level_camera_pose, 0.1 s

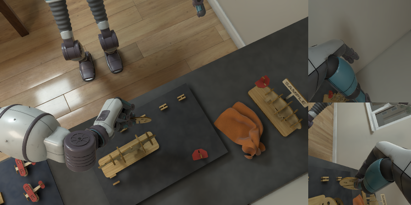R -73 968 240, 57 82 8, 9 -16 98, 0, tips 21 44 154, 26 63 154, 9 55 79. L 166 627 465, 61 23 -76, -78 0 -63, 119, tips 21 13 152, 30 -130 154, 6 -130 154. Camera 1984, 0 96 29, 100 0 0
R482742310557582508509484598000t500500500i500500500m500500500 L541657366561523424422500437119t500500500i500500500m500500500

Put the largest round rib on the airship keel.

R481740307558581498526484595000t502512497i501495498
